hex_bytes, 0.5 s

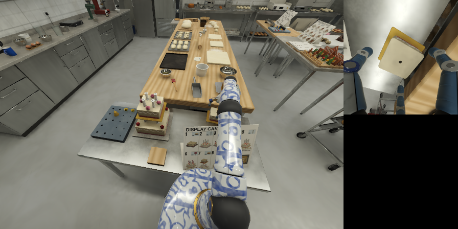R 359 675 626, 0 100 0, 29 0 96, 132, tips 0 -74 147, 64 37 147, -64 37 147. Base. Camera 800, 0 76 65, 100 0 0

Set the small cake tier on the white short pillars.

7FA8139D08018007F111D800800800800800800800800800800800800
